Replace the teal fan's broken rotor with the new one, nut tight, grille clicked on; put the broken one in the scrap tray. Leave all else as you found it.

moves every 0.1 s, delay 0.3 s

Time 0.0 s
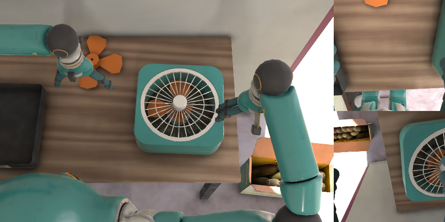C570 R554721325499600501401499512126t500425646i512574647m488574647e566691258 L444739358500600500599500487126t500575645i512426647m488426647e369687355

hold
B500498500
B501491500
B502483500
B502476500
B502471500
B502469500
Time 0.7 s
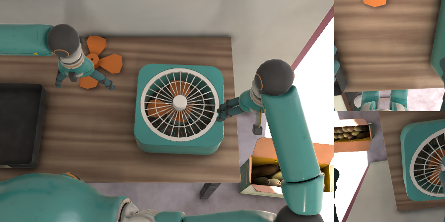C570 R555720325500600501401500512126t500425646i512574647m488574647e567691258 L445739358501600500599499487126t500575645i512426647m488426647e370687355

B503470500
B503473500
B502479500
B501486500
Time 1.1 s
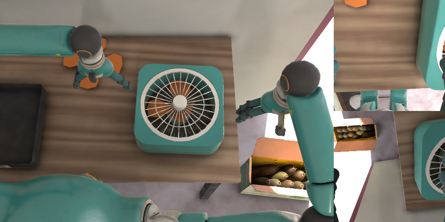C570 R570721324499600501401499512126t500425646i512574647m488574647e582691257 L460739357500600500599500487126t500575645i512426647m488426647e385687355

hold
hold
hold
hold
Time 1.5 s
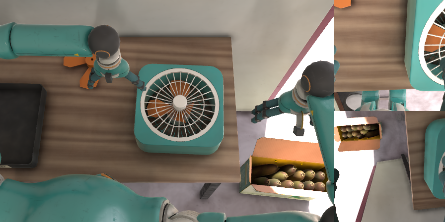C570 R577721324499600501401499512126t500425646i512574647m488574647e589691257 L467739357500600500599500487126t500575645i512426647m488426647e392687355

hold
hold
hold
hold
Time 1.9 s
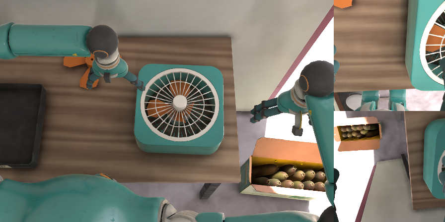C570 R576721324499600501401499512126t500425646i512574647m488574647e589691257 L466739357500600500599500487126t500575645i512426647m488426647e391687355

Lt500502499i500498499m500498499
Lt500509495i500491496m500491496
Lt500518488i500481489m500481489
Lt500524483i500476485m500476485
Lt500520484i500479485m500479485
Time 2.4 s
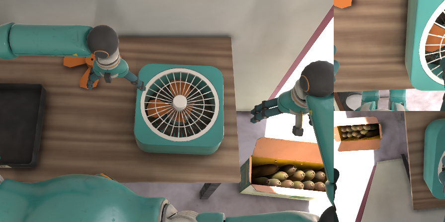C570 R576721324499600501401499512126t500425646i512574647m488574647e589691257 L466739357500600500599500487126t500576645i512425646m488425646e391687355

Li500487490m500487490
Lt500504495
hold
hold
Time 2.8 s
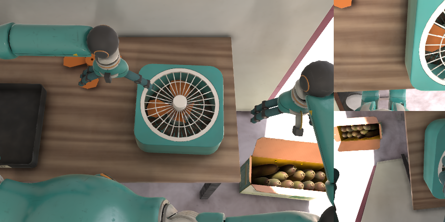C570 R576721324499600501401499512126t500425646i512574647m488574647e589691257 L466739357500600500599500487126t500601627i512400631m488400631e391687355

R495502502t500508500i500492500m500492500 L502501502499498500500
R488504505t500512500i500488500m500488500 L505502504498495499500
R477508509500499500500t500511500i500489500m500489500 L509504508497491499500
R468511513500498500500t500509499i500490499m500490499 L512506511496487499500
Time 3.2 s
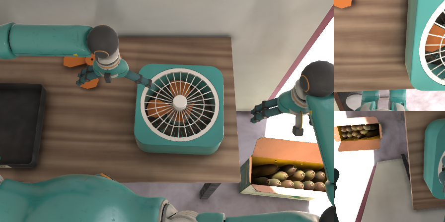C570 R576721324499600501401499512126t500425646i512574647m488574647e589691257 L466739357500600500599500488126t500601626i512398629m488398629e391687355

R462513516500498500500t500507500i500489500m500489500 L514507513496485499500
R459514517500498500500t500506500i500489500m500489500 L515507514495484498500
R458514517500498500500t500506500i500488500m500488500 L515507513495484498500
R457514517500498500500t500507500i500489500m500489500 L515507513495484498500
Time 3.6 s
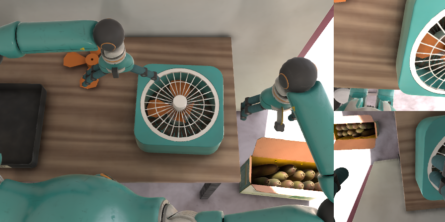C570 R565725329500600501401500510103t500439646i512559647m488559647e588690261 L471741361502600495600498503126t500601626i512398629m488398629e395689355

R458514517500498500500t500507500i500489500m500489500 L515507513495484498500
R459515517t500508500i500489500m500489500 L515507514495484498500
R458514517500498500500t500508500i500495500m500495500 L515507513496484499500
R458514517t500509500i500495500m500495500 L515508513496484499500
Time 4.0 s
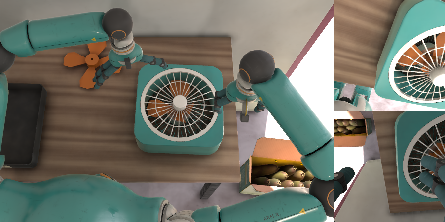C570 R547731336500600500400500508082t500446646i512546647m488546647e585688273 L477744367507599488596497527126t500601626i512398629m488398629e400692356

R458514518501498501500t500509500 L515508512495484498500
R459515517501498501500t500504500i500499500m500499500 L516509511495485498500
R462515516500498500500t500507499i500492499m500492499 L517511504497488498500
R466516514500498500500t500503500i500499500m500499500 L518514496498491499500
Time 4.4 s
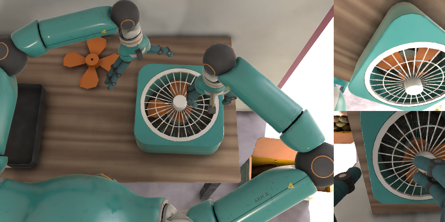C570 R529737344500600500400501505065t500456646i512538647m488538647e579685288 L484747372512598483587498549126t500601626i512398629m488398629e406695356

R476518509t500509499i500493499m500493499 L519517488
R486519505t500501500i500503500m500503500 L519518483
R495515502 L515514484
R499509501 L509509489
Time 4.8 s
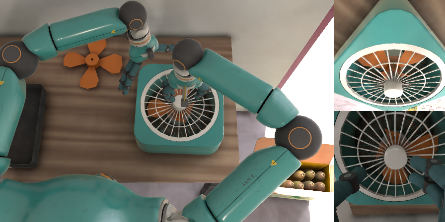C570 R513743351500600500400500502054t500462645i512534647m488534647e570684301 L492752373517597481578499563126t500601626i512398629m488398629e412699356

R500504500i500502500m500502500 L504504495
hold
hold
R502505500 L502504501
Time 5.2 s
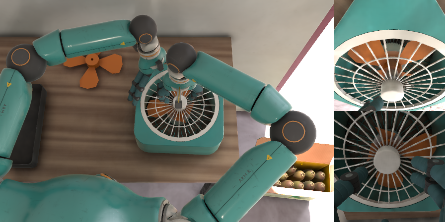C570 R511749352500600500400500502055t500463645i512536646m488536646e567685305 L497758367517597481578499563126t500601626i512398629m488398629e416702355

R504510499 L504509502
R504514499 L504513501
R502515500e500500500 L502513501
R501514500e498498501 L500512501500499499500
R500509500e498496500 L500510500
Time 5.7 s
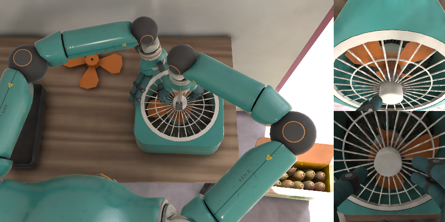C570 R512751352500600500400500502056t500463645i512536646m488536646e568686304 L498760367517597481578499563126t500601626i512398629m488398629e417703355

R500505500 L500508500t500501500
L500510500
L500512500
Rt500504500i500496500m500496500 L500513500500500501500
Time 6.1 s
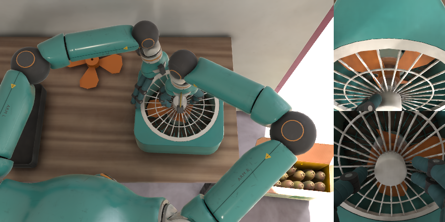C570 R513757352500600500400500502056t500463645i512536646m488536646e568685304 L499764367518596481577498563126t500601626i512398629m488397628e417706355

Rt500505500i500495500m500495500
Lm500502501
Rt500505500i500495500m500495500
Rt500505500i500495500m500495500 Lm500502502
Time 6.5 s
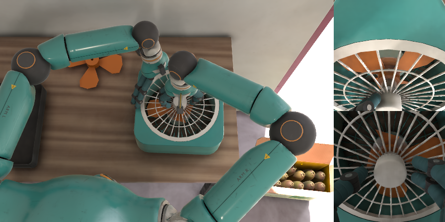C570 R512757351500600500400500502055t500464645i512536646m488536646e568685304 L499764367518596480577499563126t500603625i512398629m488397628e418706355

Rt500505500i500495500m500495500 L500513500t500499501
Rt500505500i500495500m500495500
Rt500505500i500495500m500495500 Lm500503502
Rt500499500i500495500m500499500
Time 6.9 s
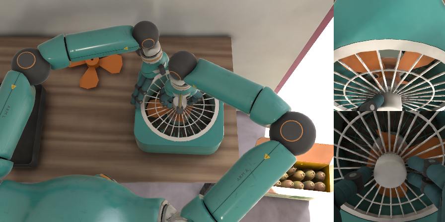C570 R512757351500600500400500502041t500471645i512529646m488529646e568685304 L499764367518596480577499563126t500603625i512398629m488397628e418706355

Rt500499500i500495500m500501500 Lt500499501m500504503
Rt500508498i500496499m500494499
Rt500523492i500487495m500484495
Rt500527489i500481493m500480493
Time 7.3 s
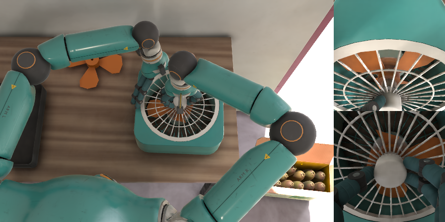C570 R512757351500600500400500502037t500472646i512525647m488527647e568685304 L499764367518596480577499563126t500603625i512398628m488397628e418706355

Rt500525490m500481494 Lm500504503
Rt500527489i500479493m500478493
Rt500530486i500477491m500476491 Lt500498501
Rt500533484i500474490m500473490
hold
Lt500499501m500505504
hold
hold
R500500502
R500500503 Lt500499501m500506504
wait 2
R500498503 L500514500m500506504
R500497503
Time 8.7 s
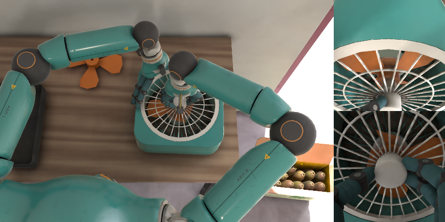C570 R513757351500600500400500503032t500475645i512523646m488525646e568685304 L499764367518596481577498563126t500602625i512398628m488397628e418706355

R500495503 L500515500
R500493503
R500492503
R501495502
R501496502
hold
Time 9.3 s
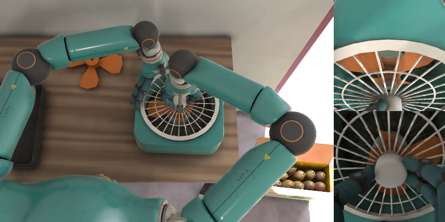C570 R512755352500600500400500503032t500476645i512523646m488525646e567685304 L499764367518596480577499563126t500602625i512398628m488397628e418706355

R501499501
hold
hold
hold
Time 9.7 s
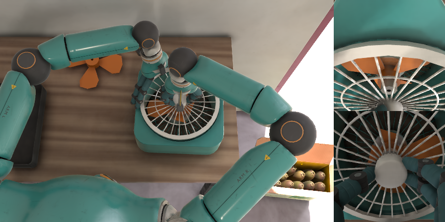C570 R512754352500600500400500502031t500476645i512523646m488525646e567684304 L499764367518596480577499563126t500602625i512398628m488397628e418706355

Lm500506505
Lt500498502
hold
R501501501 Lm500507505
Lm500508506
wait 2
L500512500
L500508500m500508506
R501497502 L500501500
R502493501 L500492501
R508489496 L498483503501501500500
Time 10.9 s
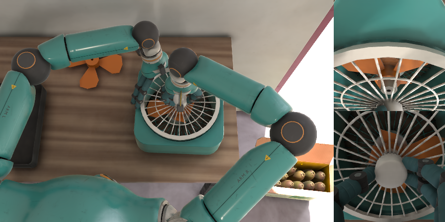C570 R513754352500600500400500502031t500476645i512523646m488525646e567684304 L499764367518596480577499563126t500602625i512398628m488397628e418706355

R518487490 L495476505503503501500m500504503
R531490483 L489471510505507503500t500499500m500498499
R541494477 L486470515507511504500t500496504i500505503m500503501
R547496474 L488476514508514504500t500488510i500513508m500511506
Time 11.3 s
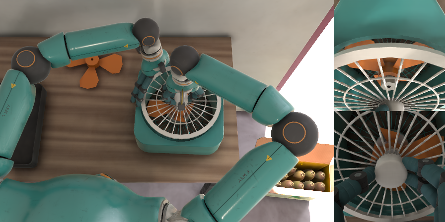C570 R514751351500600500400500502031t500476645i512523646m488525646e568683302 L499761368517597481578499563126t500601626i512398629m488403632e418704355

R548497474 L492484509507515503500t500488510i500513508m500511506
R549497474 L497492503505517503500t500487510i500513509m500510507
R548497474 L501497499504518502500t500488509i500511508m500512508
R548497473 L503499498504518502500t500488507i500512508m500511507
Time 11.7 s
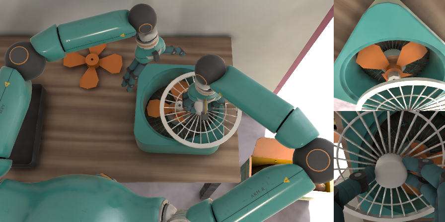C570 R530748342500600500400500502031t500476645i512523646m488525646e579684287 L493749373510599488586497551126t500597630i512403632m488407635e417696354

R548497474499500500500 L502498498504518502500t500487506i500513507m500513506
R546497475e508513459 L501498498503518502500t500488503i500514505m500512503
R542497477e504509464 L502499497503518501500t500493502i500513503m500511502
R532498482 L504500496503518501500i500511501m500513501
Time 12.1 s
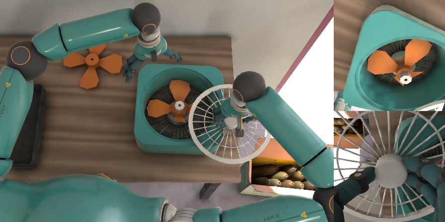C570 R553746329499600501400499502031t500476645i512523646m488525646e589693262 L493746374504600494597497523126t500580643i512419643m488422644e420694352

R520499489 L505500495503518501500i500513500m500512500
R510500495 L508500492502518501500t500497500i500512500m500512500
R503500499 L511502488501518500500t500490500i500512500m500511500
L513503486500518500500t500489500i500512500m500512500
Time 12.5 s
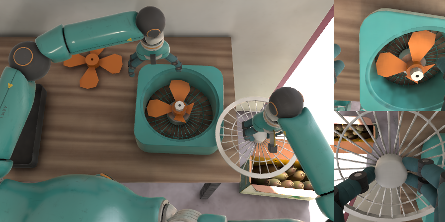C570 R568745321499600500400499502031t500476645i512523646m488525646e590696251 L494746373501600498600499500120t500571645i512433647m488434647e422693352

L514503486500518500500t500489500i500512500m500512500
L514503486500518500500t500491500i500512500m500512500
L514503485500518500500t500491500i500512500m500512500
L514503485500518500500t500491500i500512500m500512500
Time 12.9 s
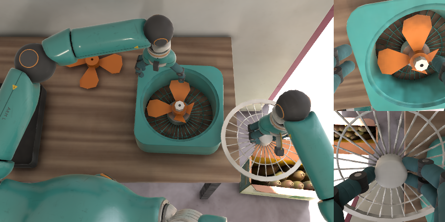C570 R571745319500600500400500502031t500476645i512523646m488525646e590696249 L499746367500600500595500469095t500561646i512449647m488450647e427694350

L514503484500519499500t500490500i500512500m500512500
L514503484500518499500t500490500i500511500m500510500
L514503485500518500500t500490500i500505500m500505500
L513504486500519500500t500490500i500505500m500504500
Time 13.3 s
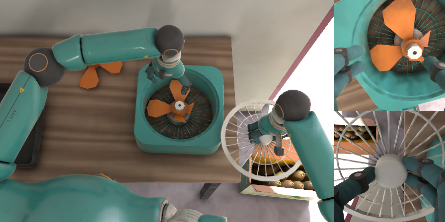C570 R571745319500600500400500502031t500476645i512523646m488525646e590696249 L505748361500600500583500445070t500551646i512463647m488464647e432695348

L512505488500519500500t500489500
L509509491500518500500t500488500
Rt500531486m500472489 L505513495500517500500t500492498i500507498m500507498
L502515498499517500500t500497500i500501500m500501500
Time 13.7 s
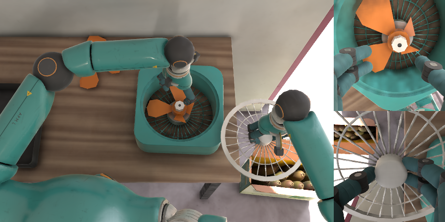C570 R571745319500600500400500502031t500476645i512523646m488525646e590696249 L510749355500600500567500426053t500541646i512470647m488471647e436696346

L500515499499516500500t500498500i500499500m500499500
L500512500500512500500i500497501
L500508500500508499500
hold
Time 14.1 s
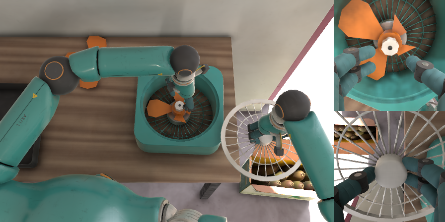C570 R571745319500600500400500502032t500476645i512523646m488525646e590696249 L513754352500600499543499410038t500530645i512475646m488475646e438700345

L500501500500501500500
L500500500
hold
hold
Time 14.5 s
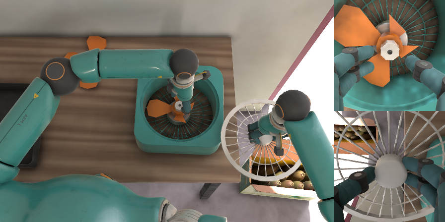C570 R571745319500600500400500502032t500476645i512523646m488525646e590696249 L513757352501600499533499406039t500529646i512473647m488473646e438701345

hold
hold
R499499499
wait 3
L500505499
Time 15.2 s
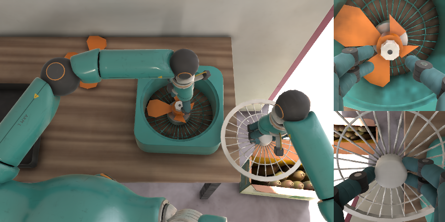C570 R570745319500600500400500502032t500476645i512523646m488525646e590696249 L513757352500600499533499406039t500529646i512473647m488473646e438701345

L499510498
L499516497
L499518498
L500516499
L500510500
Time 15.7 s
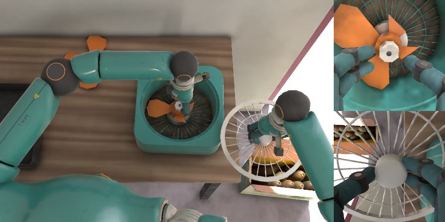C570 R570745319500600500400500502032t500476645i512523646m488525646e590696249 L512761352500600499533499406039t500529646i512473647m488472646e438703346

L500505500
hold
hold
Lt500495500i500504500m500504500
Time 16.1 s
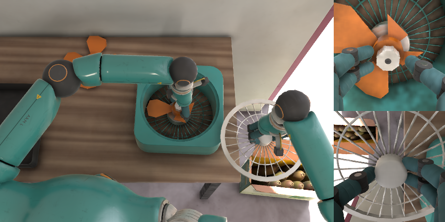C570 R570745319500600500400500502032t500476645i512523646m488525646e590696249 L512766351500600499533499406039t500529646i512473647m488472646e438705346

Li500505500m500505500
Lt500495500i500505500
Lt500495500i500505500m500505500
Lt500495500i500505500m500505500
Lt500495500i500505500
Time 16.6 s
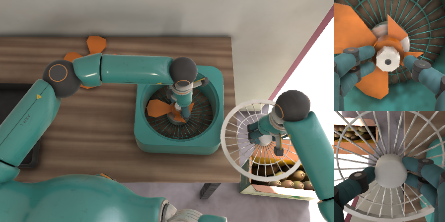C570 R570745319500600500400500502032t500476645i512523646m488525646e590696249 L512766351500600499533499406034t500526646i512475647m488475646e438706346

Lt500495500i500505500m500505500
Lt500495500i500501500m500505500
Lt500500499
Lt500493497i500506498m500504498
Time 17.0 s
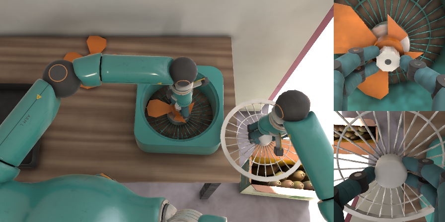C570 R570745319500600500400500502032t500476645i512523646m488525646e590696249 L512766351500600499533499406022t500520646i512480647m488481646e438706346

Lt500480491i500517494m500514495
Lt500474487i500521491m500518492
Lt500475488i500520492
R500500500 L500500500
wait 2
L500503500
L500506500500498500500
L500507500500491500500t500475488i500520492m500518493
L500506500500484500500t500472485i500523490m500520491e500498500
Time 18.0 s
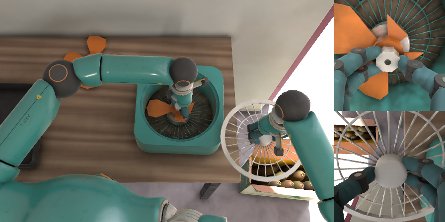C570 R570745319500600500400500502032t500476645i512523646m488525646e590696249 L512766351500600500533500406017t500517645i512483646m488484646e438706346

L500506500500481500500t500470483i500525489m500523490
L500506500500481501500t500468482i500526488m500524489
L500506500500487501500
hold
